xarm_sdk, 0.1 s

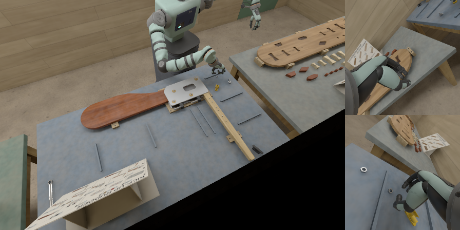R 568 -91 42, -1 0 -100, 63 77 0, 12, tips 14 22 91, 14 56 92, 6 37 62. L 466 356 150, 0 0 -100, -98 20 0, 12, tips 13 -27 104, 18 -52 105, 3 -52 105. Base. Camera 1018 -820 845, -42 31 -85, 62 78 -3
right.set_servo_cartesian([567.8, -90.6, 42.4, -179.7, -0.2, 140.6])
right.set_gripper_position(122)
right.move_thumb(14.4, 22.3, 90.6)
right.move_index(14.4, 55.9, 91.9)
right.move_middle(5.6, 37.0, 62.3)
left.set_servo_cartesian([466.4, 355.8, 149.8, -179.7, -0.1, -101.5])
left.set_gripper_position(131)
left.move_thumb(13.0, -26.5, 104.1)
left.move_index(17.9, -51.5, 105.3)
left.move_middle(3.4, -51.5, 104.7)
base.move(0.0, 0.0, 0.0)

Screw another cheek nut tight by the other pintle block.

right.set_servo_cartesian([567.9, -79.2, 28.8, -179.7, -0.3, 131.1])
right.set_gripper_position(124)
right.move_thumb(14.5, 22.1, 90.6)
right.move_index(14.4, 55.5, 91.9)
right.move_middle(5.6, 37.0, 62.4)
left.set_servo_cartesian([466.3, 355.7, 149.9, -179.8, 0.0, -101.5])
left.set_gripper_position(137)
left.move_thumb(13.1, -26.4, 104.1)
left.move_index(17.9, -51.6, 105.4)
left.move_middle(3.4, -51.7, 104.8)
